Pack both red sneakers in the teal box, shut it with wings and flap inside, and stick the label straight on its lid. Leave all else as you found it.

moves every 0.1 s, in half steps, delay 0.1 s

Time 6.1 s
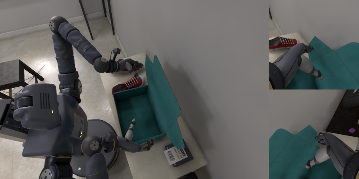C561 R513657287557538573569526432096t515488623i521606624m504606625r487607622l472604602e481655196 L510661370583549472485471405096t515512623i521394624m504394625r487393622l472396602e408619410

hold
R500498500 L500498500
R500490500e500490500 L500490500e500490500
R500480500e500480500 L500480500e500480500
R498472499e500472500 L498472499e500470500
R498464499e500464500 L498464499e500464500
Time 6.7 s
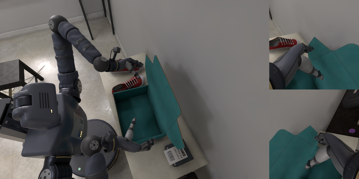C561 R513655287557538573569526432096t515488623i521606624m504606625r487607622l472604602e481653196 L511659370583549472485471405096t515512623i521394624m504394625r487393622l472396602e408617410

R500456500e500458500 L500456500e500458500
R500448500e499454502 L500448500e498456499
R500448500e499452502 L500448500e498456499
R500454500e500456500 L500454500e500456500
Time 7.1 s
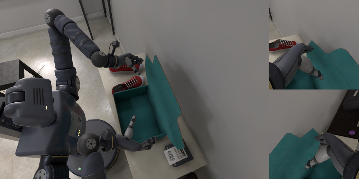C561 R513645287557538573569527432096t515488623i521606624m504606625r487607622l472604602e481644196 L510649370583548472485471405096t515512623i521394624m504394625r487393622l472396602e408608410

R500456500e500456500 L500456500e500456500
R500456500e500456500 L500456500e500458500
R500460500e500458500 L500460500e500458500
R500460500e500460500 L500460500e500458500
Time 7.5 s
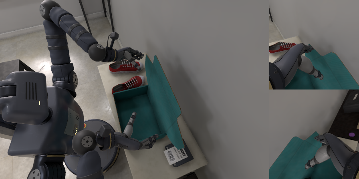C561 R513635287557538573569527432096t515488623i521606624m504606625r487607622l472604602e481635196 L511639370583549472485471405096t515512623i521394624m504394625r487393622l472396602e408599410

R500458500e500458500 L500458500e500458500
R500458500e500458500 L500458500e500458500
R500458500e500458500 L500458500e500458500
R500460500e500460500 L500460500e500458500
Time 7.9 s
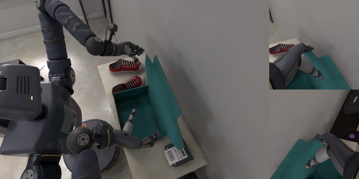C561 R513626287557538573569527432096t515488623i521606624m504606625r487607622l472604602e481625196 L511630370583549472485471405096t515512623i521394624m504394625r487393622l472396602e408590410

R500458500e500458500 L500458500e500460500
R500460500e500460500 L500460500e500460500
R500460500e500460500 L500458500e500460500
R498462499e500460500 L500462500e500460500
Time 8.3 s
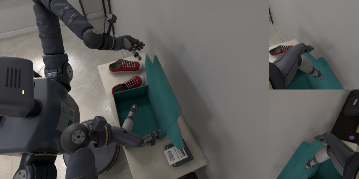C561 R513617287557538573569527432096t515488623i521606624m504606625r487607622l472604602e481616196 L511621370583549472485471405096t515512623i521394624m504394625r487393622l472396602e408581410

R498462499e500460500 L500462500e500460500
R500460500e500460500 L498462499e500460500
R500458500e500460500 L498458499e500460500
R500458500e500460500 L500458500e500460500
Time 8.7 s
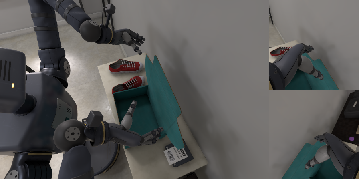C561 R513608287557538573569526432096t515488623i521606624m504606625r487607622l472604602e481608196 L511613370583549472485471405096t515512623i521394624m504394625r487393622l472396602e408572410

R500462500e500460500 L500460500e500460500
R500460500e500460500 L500460500e500460500
R500460500e500460500 L500460500e500460500
R500464500e500462500 L500464500e502460501
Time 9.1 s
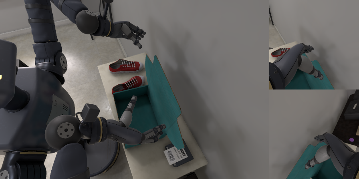C561 R513600287557538573569526432096t515488623i521606624m504606625r487607622l472604602e481599196 L510604370583549472485471405096t515512623i521394624m504394625r487393622l472396602e408563410

R500472500e501466498 L500474500e504460501
R500482500e501478498 L500484500e504472501
L500492500
hold
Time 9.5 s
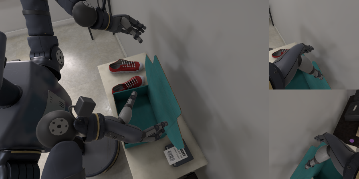C561 R513593287557537573569526432096t515488623i521606624m504606625r487607622l472604602e481592196 L510598370583548472485471405096t515512623i521394624m504394625r487393622l472396602e408555410

hold
hold
hold
B497500502
B487500511
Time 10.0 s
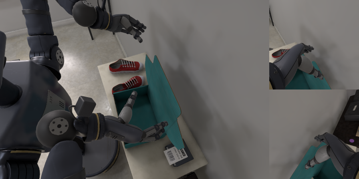C561 R513593287557538573569526432096t515488623i521606624m504606625r487607622l472604602e481592196 L510597370583549472485471405096t515512623i521394624m504394625r487393622l472396602e408555410

B472499524
B458499536
L480492504 B449498542
R483492501 B447498544
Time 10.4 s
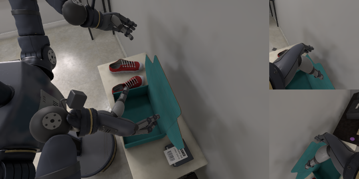C561 R505594293552538576573527437096t515488623i521606624m504606625r487607622l472604602e476592200 L497598376584549477491471405096t515512623i521394624m504394625r487393622l472396602e390555409

B452498540
B463499530
B479499517
R515506499 L516504497
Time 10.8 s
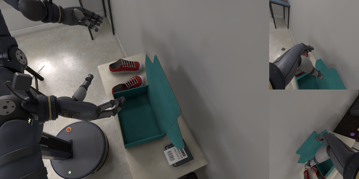C561 R480592304543537582580526446096t515488623i521606624m504606625r487607622l472604602e467592208 L463597385587548488502471404096t515512623i521394624m504394625r487393622l472396602e356556406

hold
hold
hold
hold
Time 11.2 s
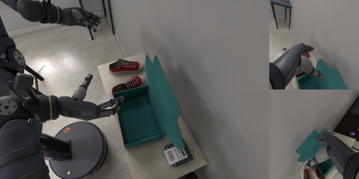C561 R481594304542538582580527447096t515488623i521606624m504606625r487607622l472604602e466592208 L463598385586549488503471404096t515512623i521394624m504394625r487393622l472396602e354555405

hold
R499502502 L500500500
R503506505503498505500
R499512510504494512500
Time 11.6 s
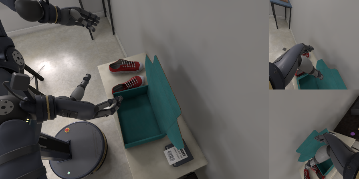C561 R480593304542537582580526447096t515488623i521606624m504606625r487607622l472604602e467592208 L462597385587548488503471404096t515512623i521394624m504394625r487393622l472396602e354555405

R491514514507492517500
R485516520510490522500
R481520525512488527500
R477524530514486534500e506518500
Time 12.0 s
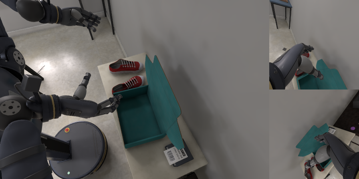C561 R478596307533538586579539453096t515488623i521606624m504606625r487607622l472604602e468595209 L462597385587549488503471404096t515512623i521394624m504394625r487393622l472396602e354555405

R472524533518484540500e504520499
R465520535522484547500e508528501
R459514535525482552500e509536503
R455506536529482560500e508538503
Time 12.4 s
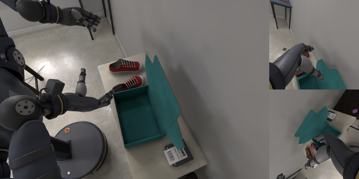C561 R471601315512532594568567468096t515488623i521606624m504606625r487607622l472604602e469599209 L463597385587549488503471404096t515512623i521394624m504394625r487393622l472396602e354555405

R452496537532484568500e508542501
R451482534535484573500e508546503
R455466529538486578500e508552503
R463448522541488585500e504552501
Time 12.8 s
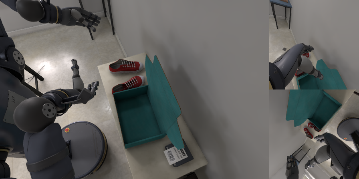C561 R460600323490509599529596494096t515488623i521606624m504606625r487607622l472604602e471608210 L462597385587549488503471404096t515512623i521394624m504394625r487393622l472396602e354555405

R477432511543490592500e501552498
R496418501543490599500e500560500
R520408490546492604500e497564501
R549404478547496608500e493564496
